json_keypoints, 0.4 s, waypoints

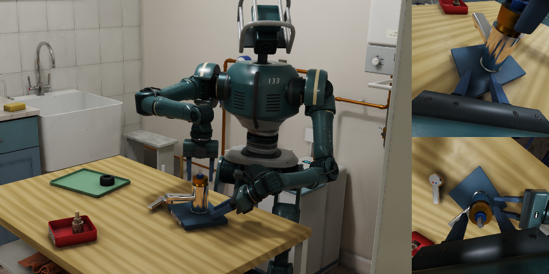R 503 -106 142, 0 -1 -100, -23 97 -1, 58. L 522 -44 36, 8 -84 -54, -100 -9 0, 40. Base. Camera 2095 343 753, -93 -25 -28, -27 96 2
{"right": {"points": [502.9, -105.4, 261.9, 512.0, -144.5, 142.2, 494.0, -68.3, 141.6]}, "left": {"points": [512.9, 56.5, 101.4, 491.9, -46.6, 36.2, 552.1, -41.2, 36.3]}, "base": [0.0, 0.0, 0.000]}

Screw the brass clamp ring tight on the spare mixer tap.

{"right": {"points": [504.0, -105.5, 259.9, 529.8, -135.9, 140.1, 478.2, -76.9, 139.6]}, "left": {"points": [511.8, 56.6, 84.6, 490.0, -43.9, 15.8, 550.3, -38.7, 15.7]}, "base": [0.1, 0.0, 0.000]}
